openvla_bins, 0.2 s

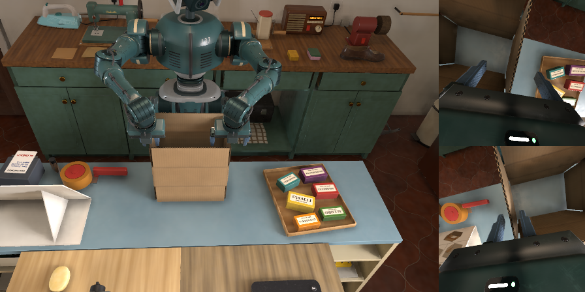R -232 -13 1144, -5 43 90, 100 -2 7, 32. L 32 -14 1173, -8 44 90, 100 -1 9, 102. Base. Camera 1056, 6 -72 -69

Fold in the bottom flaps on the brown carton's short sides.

128 128 128 128 128 128 74 128 128 128 128 128 128 255 128 128 128
